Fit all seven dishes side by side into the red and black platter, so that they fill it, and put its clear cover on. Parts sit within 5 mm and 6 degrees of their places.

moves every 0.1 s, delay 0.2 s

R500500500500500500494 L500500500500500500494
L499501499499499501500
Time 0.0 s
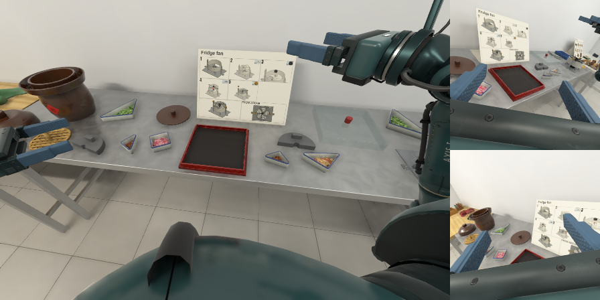C546 R535522348441508580581503559110e599582284 L409559326579507561561488422110e392597237

R500500500500500500483 L497504497498498503480
L494507495497495506500
R500500500500500500477 L490511492495492509478
L488515490493490511500
R500500500500500500475 L487516489492489512476
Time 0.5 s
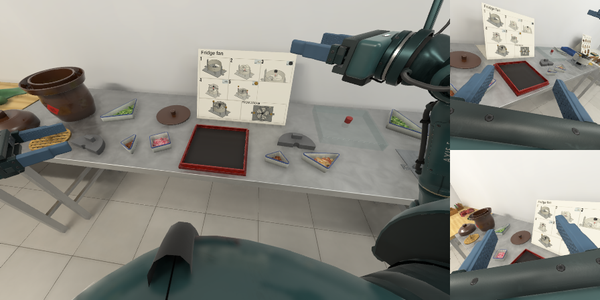C546 R535522348441508580581503559080e599582284 L406562324574516566568490427080e390596232

L487516489491489512500
R500500500500500500474 L486516488490489511476
L486516488490489510500
R500500500500500500477 L486516488490489510478
L486515488489489510500
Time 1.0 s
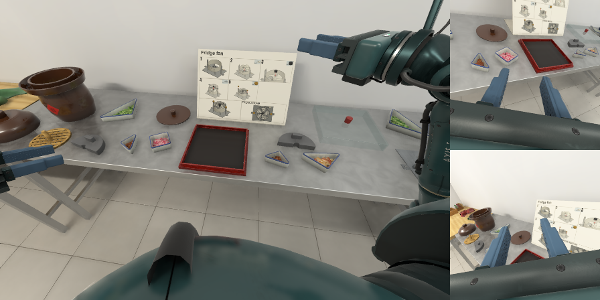C546 R535522348441508580580503559037e599582284 L399571318553542574583495444040e386592219

R500500500500500500488 L486514488489489509489
L489512490491491507500
L493509492494493505500
L496505496497496503500
hold
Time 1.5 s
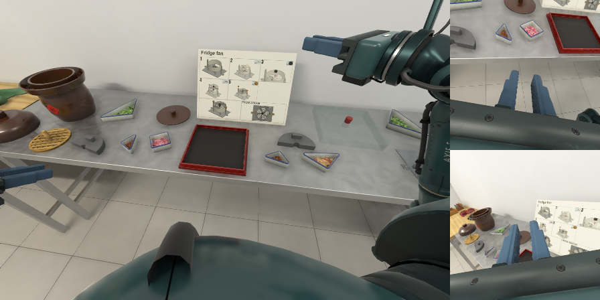C546 R535522348441508580580503559017e599582284 L392577312532560573592500460020e383589212

L500500500499500500500
hold
hold
B501499499
B505495496
B509490491
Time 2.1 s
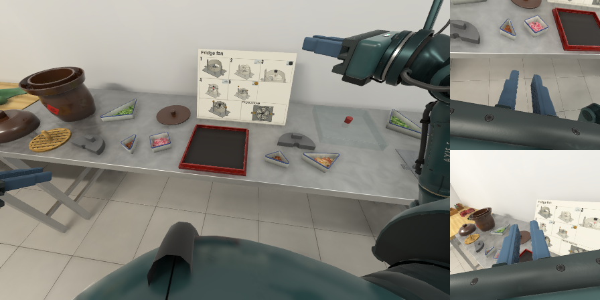C546 R535522348441508580580503559017e599582284 L392578312530562572592500461020e382588212

B514484487
B518480483
B522476480
B525472476
B528468473
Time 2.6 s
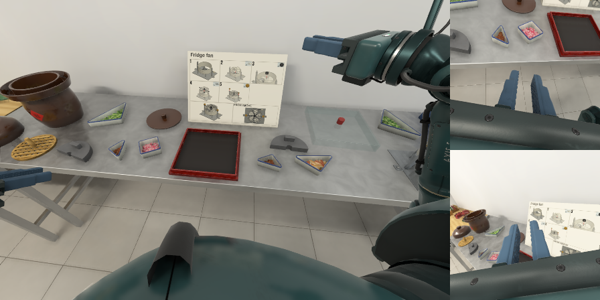C546 R535522348441508580581503559017e601582284 L392578312531562573592500461020e383588215

B530465471
B532464470
B533463469
B534462468
B533462468
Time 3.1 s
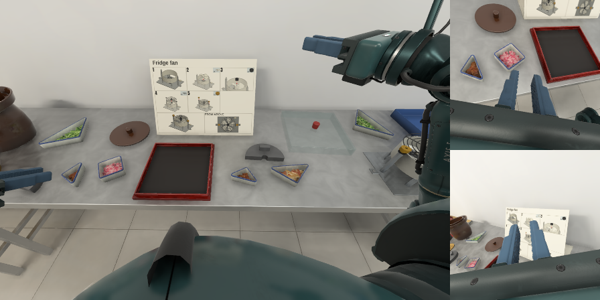C546 R535522348441508580581503559017e602582285 L392578312531562572592500461020e384588216

B532463469
B531464470
B530467472
B527470474
B523474477
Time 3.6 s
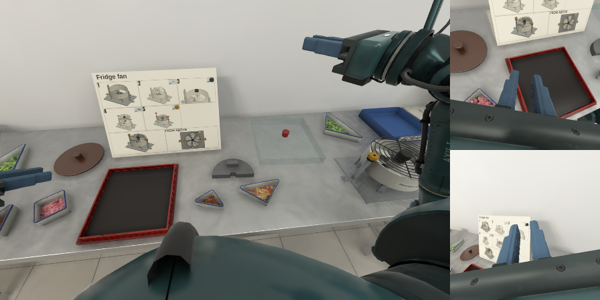C546 R535522348441508580580503559017e601582284 L392578312531562572592500461020e383588215

B520477481
B516482485
L499500500 B512487489
B508492493
hold
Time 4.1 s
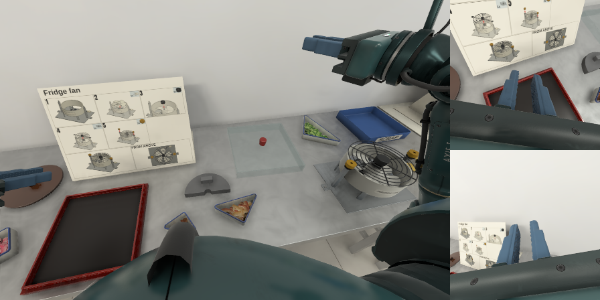C546 R535522348441508580580503559017e600582284 L392578312530562572592500461020e382588213

hold
hold
hold
hold
R504506504499500499500
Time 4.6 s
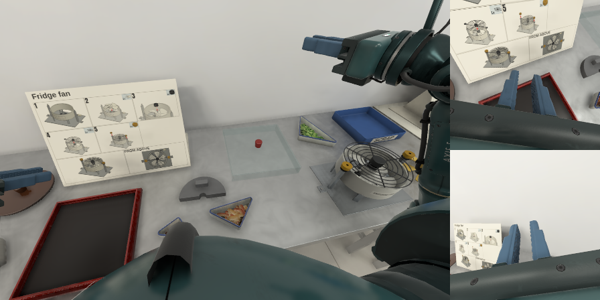C546 R535522348441508580580503559017e599582284 L392578312531562573592500461020e382588212

R509513507497501498500
R517523514494501496500
R524531519493502494500
R528536522492502493500
R530539523491502493500
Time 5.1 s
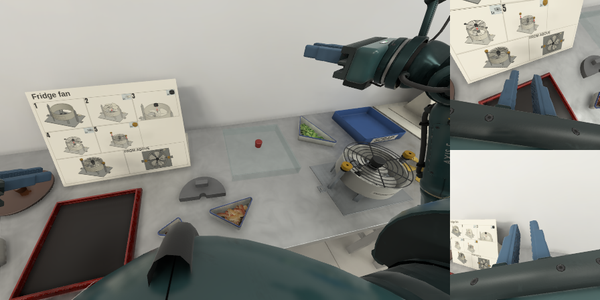C546 R540529353442515580581503558017e601584279 L392578312531562573592500461020e382588212

R530540524490502493500
R530540524490503493500
R530539524490503493500
R530539523490503494500
R530539523490503494500
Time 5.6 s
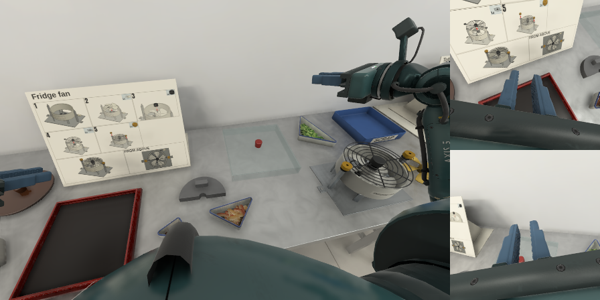C546 R556550365449536578584502554017e604583273 L392578312531562573592500461020e382588212

R530540523490503493500
R530539523491502493500
R530538523491502494500e501493510
R530538523490503494500e499493513
R530539523490503494500
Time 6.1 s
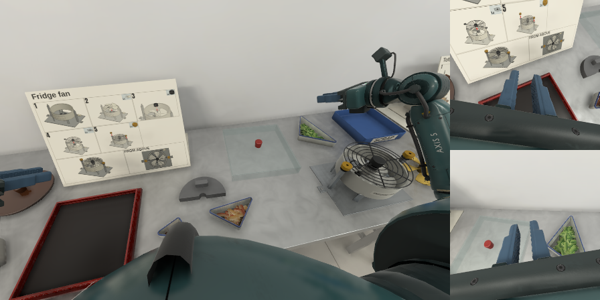C546 R573571377457555572586501551017e607579275 L392578312531562573592500461020e382588212

R530539523490503494500
R529538522490503494500
R528537521490503494500
R526534519491502494500
R519525515494502496500
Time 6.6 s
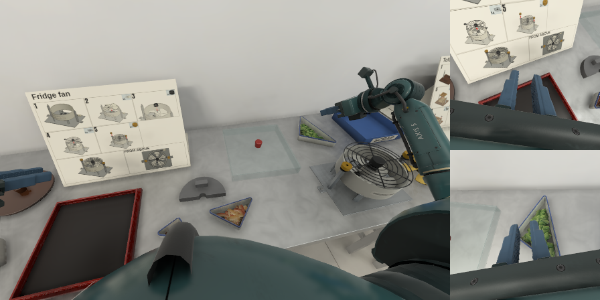C546 R590593389467572561589501546017e605575285 L392578312530562573592500461020e382588212

R512515510496502497500
R506507505
hold
R500500500500500500500
hold
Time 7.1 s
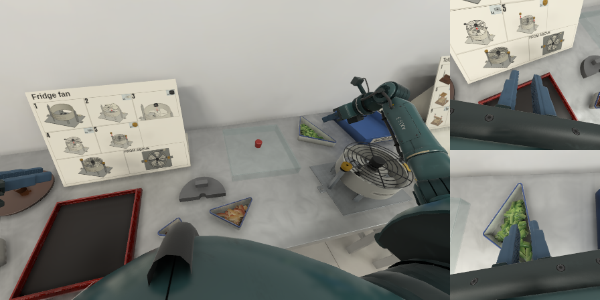C546 R598602395473579555590500544017e602572291 L392578312531562572592500461020e382588212

R499501501
R499504502
R499509503
R497516506
R496522509
R495525510e486508508
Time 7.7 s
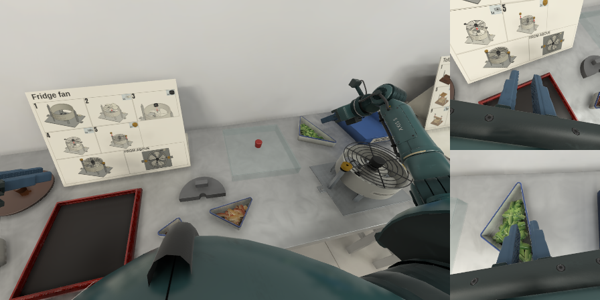C546 R597606396473579555590500544017e600573293 L392578312531562573592500461020e382588212

R496524508
R497520506
R499516504
R499511502
R499507501
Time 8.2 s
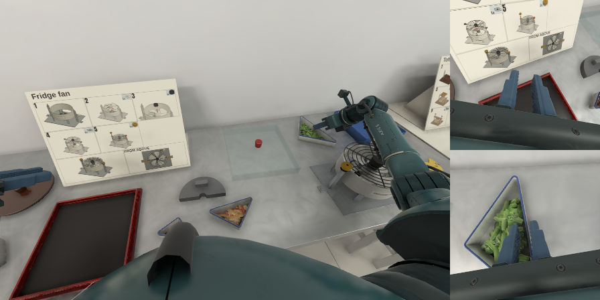C546 R595618400473579555590500544017e594576296 L392578312531562573592500461020e382588212

hold
hold
R500503500500500500483
hold
hold
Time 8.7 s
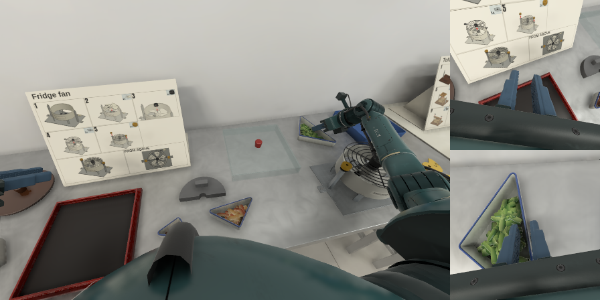C546 R595619400473579556590500544014e594576297 L392578312531562573592500461020e382588212

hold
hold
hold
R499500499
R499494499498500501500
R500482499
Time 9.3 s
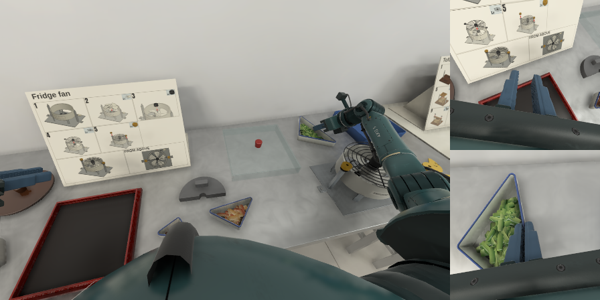C546 R595619400473578556590499544003e594576296 L392578312531562573592500461020e382588212

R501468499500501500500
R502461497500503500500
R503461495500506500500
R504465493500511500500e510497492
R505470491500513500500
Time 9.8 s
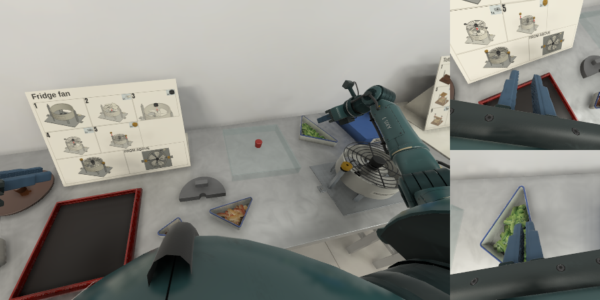C546 R596603399476579556592500540000e599572295 L392578312531562573592500461020e382588212

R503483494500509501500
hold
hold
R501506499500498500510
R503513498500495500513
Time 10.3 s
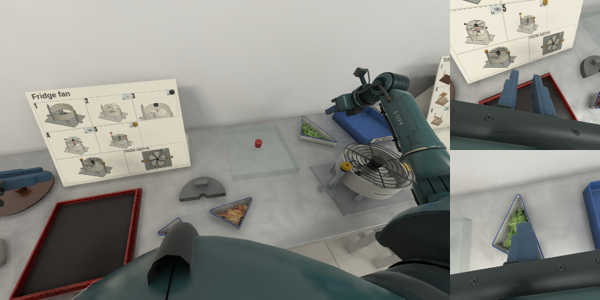C546 R597595397483579559596501527000e601572292 L392578312531562572592500461020e382588212

R505524497500492499500
R505530496501491500510
R505526496501492500500
R504518497500494500500
R501509499
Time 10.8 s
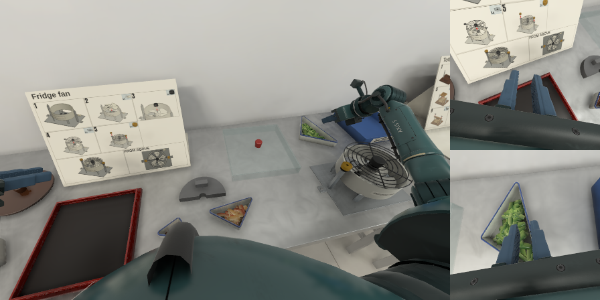C546 R599607395475579557592500540017e601574291 L392578312531562572592500461020e382588212

R500503500500499500500
hold
hold
R498503503
R496507506
R495513510500500499500
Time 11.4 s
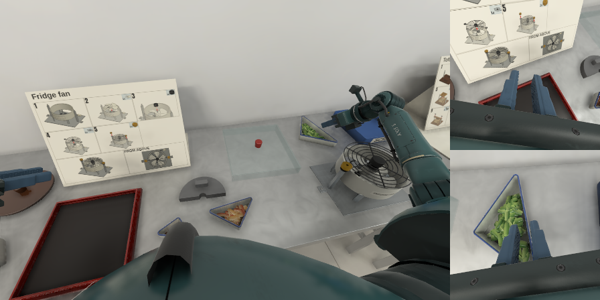C546 R600609395474579556591500542017e600574291 L392578312531562573592500461020e382588212

R495516512
R495517510
R497516506
R498511503
R500507501
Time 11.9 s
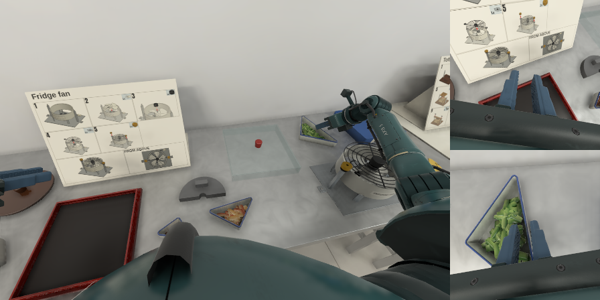C546 R597617399474579556591500542017e595575296 L392578312531562572592500461020e382588212

hold
R500503500500500500482
hold
hold
hold
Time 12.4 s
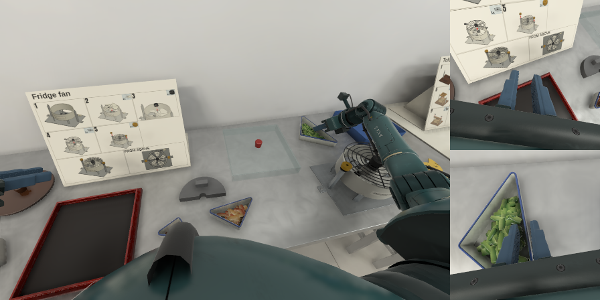C546 R597619400474579556591499542010e595576296 L392578312531562573592500461020e382588212

hold
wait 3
R499500500499500501500
R498494499
R498482499
R500468500499500500500e504492502
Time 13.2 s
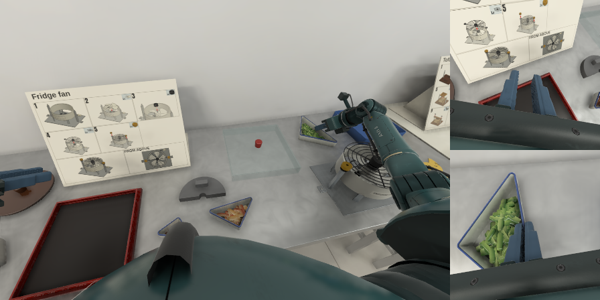C546 R597618400474579556591500542003e595575296 L392578312531562572592500461020e382588212

R501461499500503500500
R499462497500506501500
R500465494500510501500
R500467492500514500500
R503471490500517500500
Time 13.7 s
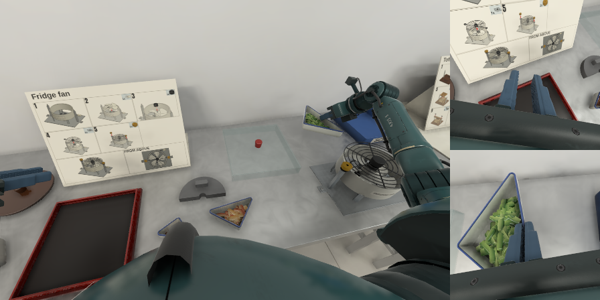C546 R596601399479579557594500534003e599572294 L392578312531562572592500461020e382588212

R505474488500518501500e508500491
R507475487500519501500
R507476487500519500500
R508476487500518500500
R508476487500518501500
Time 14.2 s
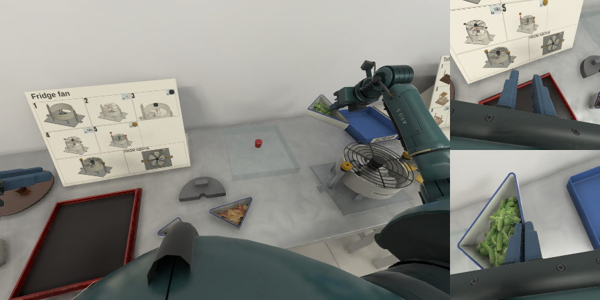C546 R599586393500579561600499501003e604571290 L392578312531562572592500461020e382588212

R508476486500518501500
R508476486500518500500
R507477486500518500500
R506480487500516501500
R505484491500512501500e504490502
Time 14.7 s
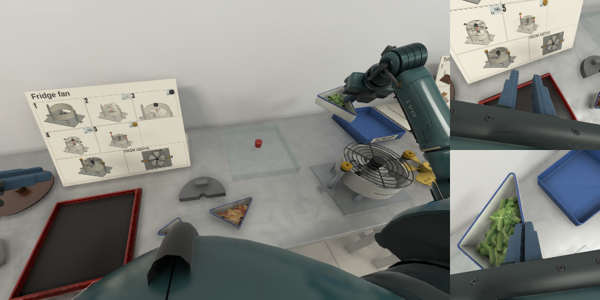C546 R603574385521579558595499467003e606567290 L392578312531562572592500461020e382588212

R504490494500508500500e505489501
R501494497e503494500
hold
hold
hold
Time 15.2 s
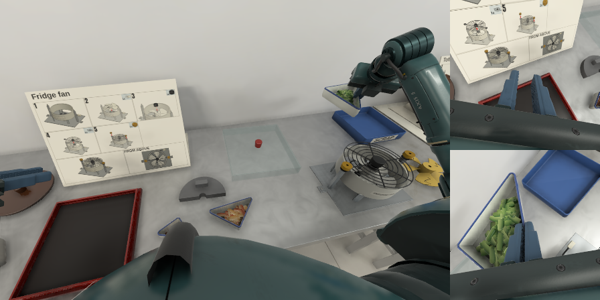C546 R604570382528579555590499456003e607564291 L392578312531562572592500461020e382588212

hold
B500501500
B499503500
B499505500
B499507500
B499509500
B498510500
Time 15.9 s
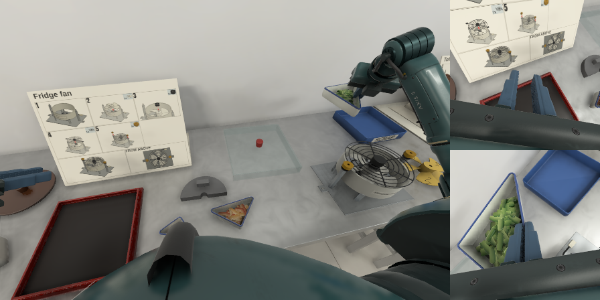C546 R604569383528579555590499456003e607564291 L392578312530562572592500461020e382588212

B498512500
B497513500
B497515500
B497516500
B497518500
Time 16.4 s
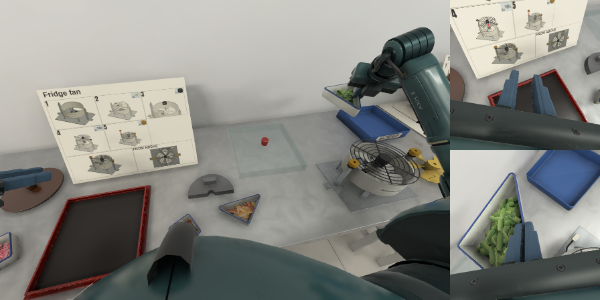C546 R604570383528579555590499456003e607564291 L392578312530562572592500461020e382588212

B497519500
B496521500
B496522500
B496524500
B495525500
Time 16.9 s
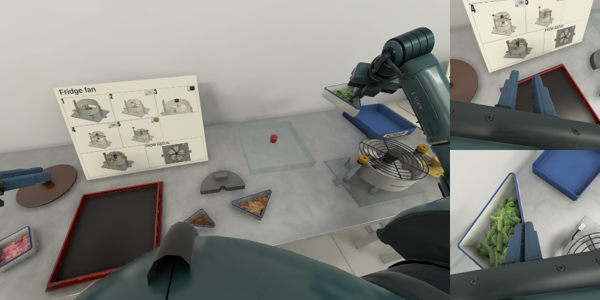C546 R604570383528579555590499456003e607564291 L392578312530562572592500461020e382588212

B495527500
B495528500
B495529500
B494530500
B494531500
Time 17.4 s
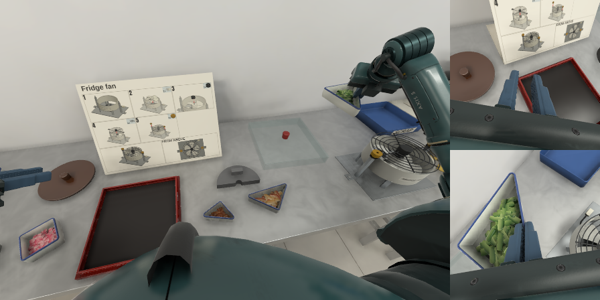C546 R604570383528579555590499456003e607564290 L392578312531562572592500461020e382588212

B494533500
B494534500
B494534500
B494535500
B494536500
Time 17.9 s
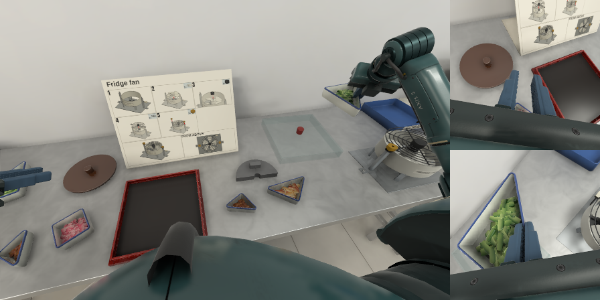C546 R605569383528579555590499456003e607564291 L392578312531562572592500461020e382588212

B493537500
B493538500
B493539500
B493539500
B493539500
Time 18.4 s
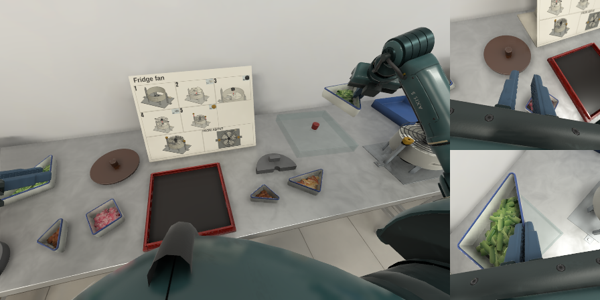C546 R604570383528579555590499456003e607564291 L392578312530562572592500461020e382588212

B493540500
B493541500
B492541500
B492541500
B493541500
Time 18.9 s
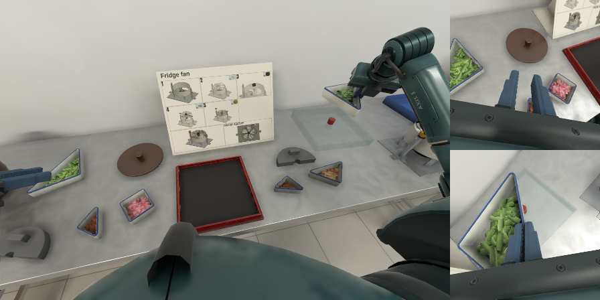C546 R605570383528579555590499456003e607564290 L392578312531562572592500461020e382588212

B493541500
R500499500 B493541500
B492542500
B492542500
B492541500
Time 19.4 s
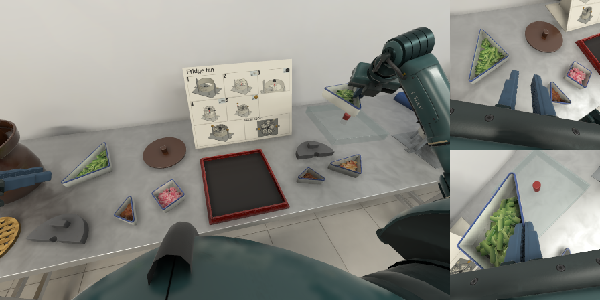C546 R605570383528579555590499456003e607564290 L392578312530562572592500461020e382588212

B493541500
B493541500
B493540500
B493540500
B493539500
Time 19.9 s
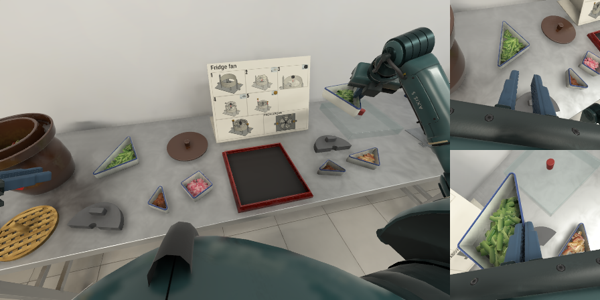C546 R605569383528579555590499456003e607564290 L392578312531562572592500461020e382588212

B493539500
B493538500
B493538500
B493537500
B493536500
